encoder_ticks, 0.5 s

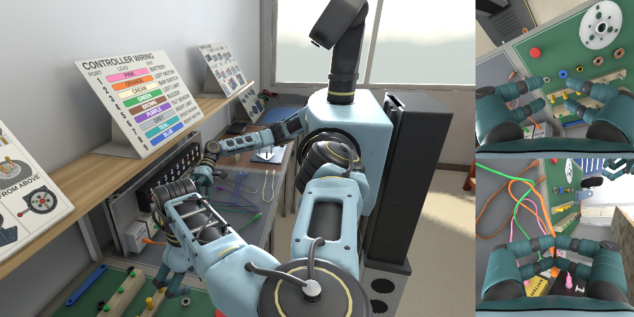R joints 42 36 -57 89 109 -54 -64, 478 3 139, -2 89 -46, 8 46 88, 0, tips 19 -6 108, 19 6 108, -19 7 109, -19 -7 109. L joints 111 94 -118 135 84 -86 -71, 329 329 172, 0 0 -100, 38 92 0, 26, tips 19 21 109, 19 -21 109, -19 -21 109, -19 21 109. Torso joints 739. Base. Camera 99 666 660, 28 -85 -44, -96 -29 -4
2525,2459,1399,3062,3287,1433,1322,0,19,-6,108,19,6,108,-19,7,109,-19,-7,109,3307,3114,708,3586,3003,1075,1245,26,19,21,109,19,-21,109,-19,-21,109,-19,21,109,739,0,0,2048

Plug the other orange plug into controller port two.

2591,2329,1442,2807,3328,1341,1150,0,19,4,100,19,-7,96,-19,-8,95,-19,8,95,3307,3115,708,3588,3002,1074,1245,27,19,21,109,19,-21,109,-19,-20,109,-19,21,109,739,0,0,2048
